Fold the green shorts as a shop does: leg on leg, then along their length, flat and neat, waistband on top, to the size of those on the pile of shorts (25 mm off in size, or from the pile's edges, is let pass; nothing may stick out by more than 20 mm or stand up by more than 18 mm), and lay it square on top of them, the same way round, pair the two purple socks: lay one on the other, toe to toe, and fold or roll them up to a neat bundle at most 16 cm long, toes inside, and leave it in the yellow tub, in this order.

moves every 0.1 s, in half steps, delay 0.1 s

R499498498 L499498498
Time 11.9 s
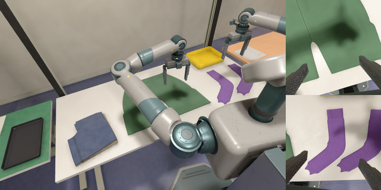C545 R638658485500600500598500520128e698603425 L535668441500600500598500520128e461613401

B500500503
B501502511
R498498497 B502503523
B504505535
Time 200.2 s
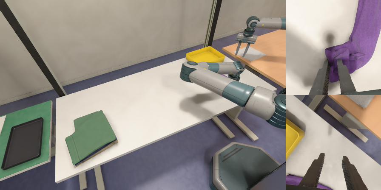C545 R682690533500600500578500438044e760624500 L641717466519593532548463579021e549635419

hold
L503502500503500498494
hold
L500502497500500500497
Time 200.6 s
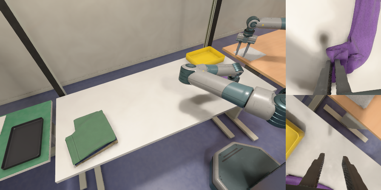C545 R682690533500600500578500438044e760624500 L642717467521591534548460578010e549637418

L499502498500500500500
L499504498500500500497
hold
hold
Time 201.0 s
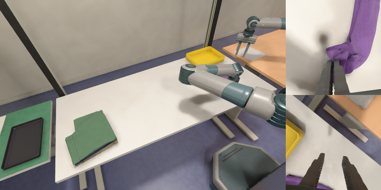C545 R682690533500600500578500438044e760624500 L642717468522591535548459578005e549637418

L499502496
L500498497497498502500
L500492497492496506504e516478518
L501484502486494508500e526460528
L501478504481494512500e534452535
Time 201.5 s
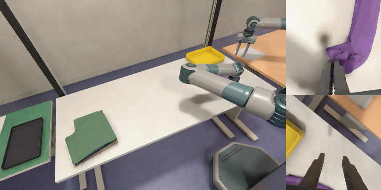C545 R682690533500600500578500438044e760624500 L642716468519593532547462580005e551634420

L502472506477492512500
L503470508477492512500
L504472509475490514500
L504474512475490514500
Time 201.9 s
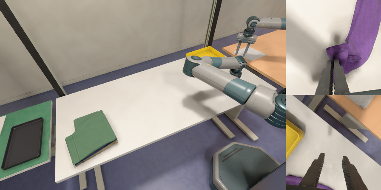C545 R682690533500600500578500438044e760624500 L642713469513597523546474585005e555628424

L506474515474488512500
L506476518474488512500
L506480515478490511500
L504486512484492509500
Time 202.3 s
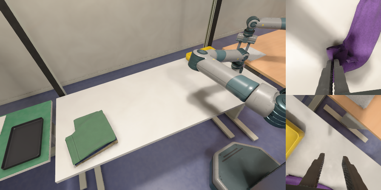C545 R682690533500600500578500438044e760624500 L643709472505599509542490590005e564623430

L502490506
hold
L499496498498500501500
hold
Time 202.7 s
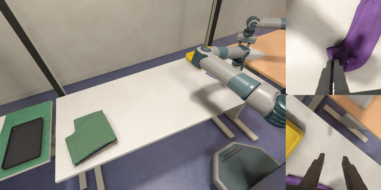C545 R682690533500600500578500438044e760624500 L644708473501600504540496592005e569621433

hold
hold
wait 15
L500496500497498500500
L502492503494496502500
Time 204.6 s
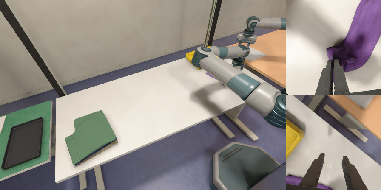C545 R682690533500600500578500438044e760624500 L644708473501600503540496592005e569621433

L503488508490494503500
L505482514486492505500
L506480518480488507500
L507480522479488508500
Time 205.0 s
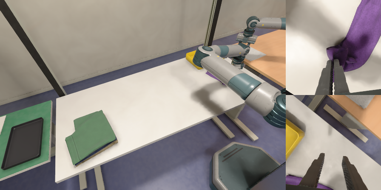C545 R682690533500600500578500438044e760624500 L644707474500600499537501593005e572621435

L508484524476486508500
L508488524476486508500
L509494526476486508500
L509498526476486508500
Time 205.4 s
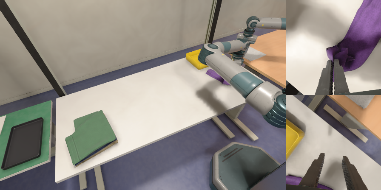C545 R682690533500600500578500438044e760624500 L646704478496599486530515594005e580621439

L509504526476486508500
L509508526475486506500
L509510526476486505500
L508514524476486505500
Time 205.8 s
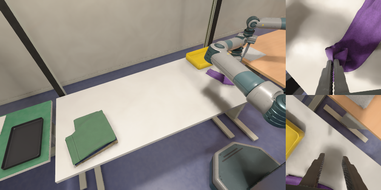C545 R682690533500600500578500438044e760624500 L647704483494596471522529593005e591624444

L507516522479486506500
L507520520481488504500
L505522516482488503500
L504522512484490502500
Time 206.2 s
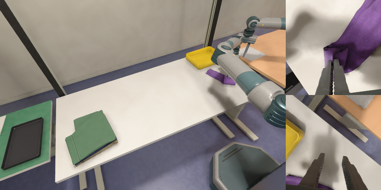C545 R682690533500600500578500438044e760624500 L649707487494591459514542590005e603630447

L503518508487492502500
L502514503491494502500
hold
L499502498498498501500
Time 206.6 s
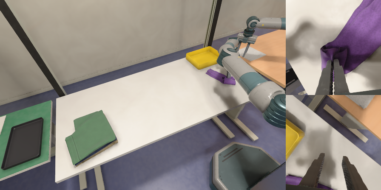C545 R682690533500600500578500438044e760624500 L649711490496587451509549587005e613636448

hold
hold
hold
hold
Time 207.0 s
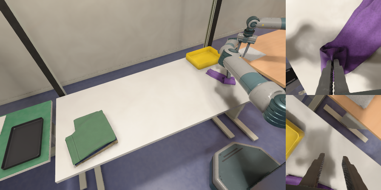C545 R682690533500600500578500438044e760624500 L649711490495587450508550586005e614636448

hold
hold
L499498496500500500520
hold
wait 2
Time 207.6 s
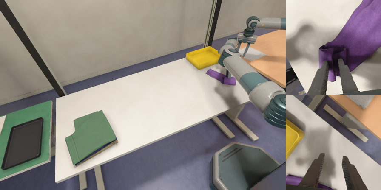C545 R682690533500600500578500438044e760624500 L649711490495587450508550586025e614636448

L500496497
L501492502503500500500
L502484509506500501500
L504470519516500498500
L508460524525500496500
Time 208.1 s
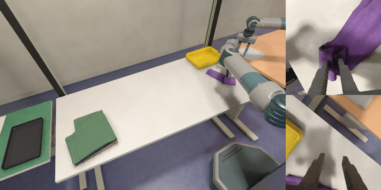C545 R682690533500600500578500438044e760624500 L650710491495587451508549587025e615636448

L503450518532500496500
L498448501535498496500
L486446481536498498500
L478448464535496496500e381428464
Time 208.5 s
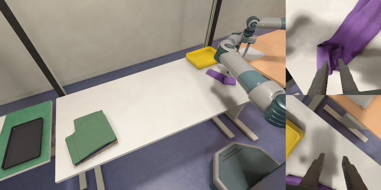C545 R682690533500600500578500438044e760624500 L650703494497594467509533594025e606628447

L472452453535498496500
L469458448532496496500
L466466445528496497500
L464474445522496496500
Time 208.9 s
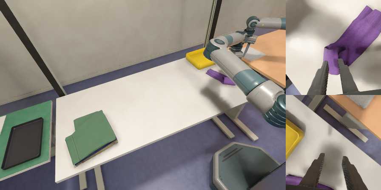C545 R682690533500600500578500438044e760624500 L646696487498599486507514599025e587616441

L460480447518496497500
L460484450516496498500
L464488459513496498500
L473492468509496498500
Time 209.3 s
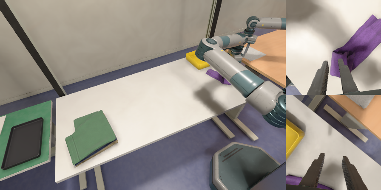C545 R682690533500600500578500438044e760624500 L639693479500600498505502600025e570609432

L484496479504498499500
hold
hold
hold
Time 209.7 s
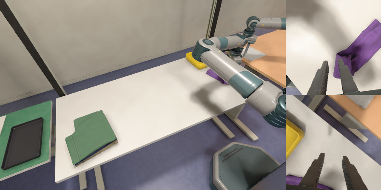C545 R682690533500600500578500438044e760624500 L637692477500600500504500600025e567609430

hold
R496496488501504502505 L488496491
R492498479501506502500 L476494481
R484498462504512502500 L455490466
R475498446504516502500 L435486454500498500500
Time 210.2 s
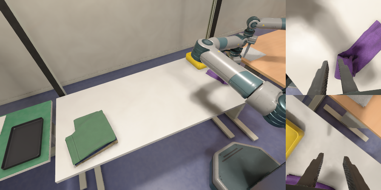C545 R681690532500600500577500436049e761624499 L635692475500600500504500600025e566609429

R466500431505522504500 L418484441e427486440
R461502422504526505500 L409484436500496500500
R458504414504528505500 L410484433
R458506411504528505500 L411484434
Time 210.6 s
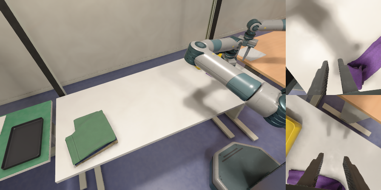C545 R676690522498600503569504428049e760624499 L623690467500600500503500600025e555606421

R458506411504528505500e475496506 L416486438500498500500
R458508411505528506500 L420488440
R457510410506530505500 L427490442498496501500
R457512410506530505500 L432490446498496501500e452494433
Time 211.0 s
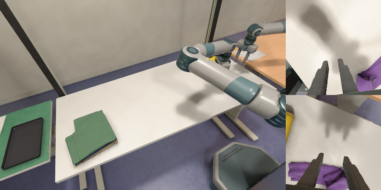C545 R669692508496600507557508418049e758624500 L609688458501600501502499600025e543606408

R457518410508532504500 L436492451498496501500
R457524410509532506500 L440492453
R456530408511532504500 L444494455500496500500
R456534408511532504500 L446494458
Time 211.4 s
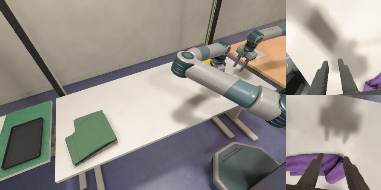C545 R661695492495599513539514409049e747625503 L598687449500600500499500600025e534605395

R458536411509532506500 L454494462500496500500
R463536420509530506500 L462496469
R470530437506522505500 L472496476
R480522453504516502500 L482498483498498501500
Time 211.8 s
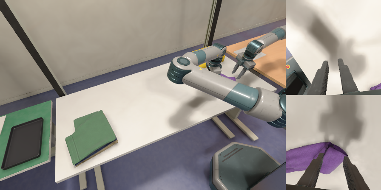C545 R655701480496598519524520405049e734629504 L591686444500600501498499600025e529606387

L490498490
R496504485
hold
hold
